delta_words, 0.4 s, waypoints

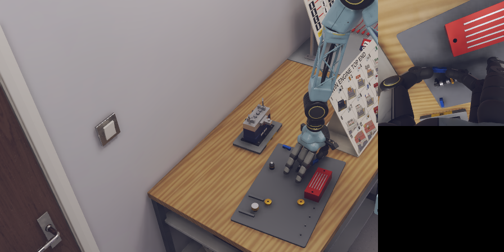R 285 1396 1348, 0 100 0, -81 0 -58, 26, tips 0 -29 158, 30 111 168, 0 20 160, -30 113 167. Camera 1424, -9 65 76, 99 14 0

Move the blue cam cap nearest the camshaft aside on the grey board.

R right 4 up 26 away 1 cw 16 tipleft 1 close 14t500507497i500488507m500491496r500488507
